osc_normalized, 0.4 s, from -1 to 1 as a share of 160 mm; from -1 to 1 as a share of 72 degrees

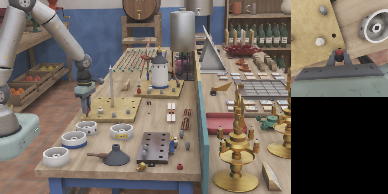R 347 223 54, 0 0 -100, -26 -97 0, 23. Base. Camera 795 -1416 647, -10 95 -31, 99 10 -3

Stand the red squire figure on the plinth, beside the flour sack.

[-0.001, 0.000, -0.024, 0.007, 0.002, 0.000, 1.00, 0.000, 0.000, 0.000]
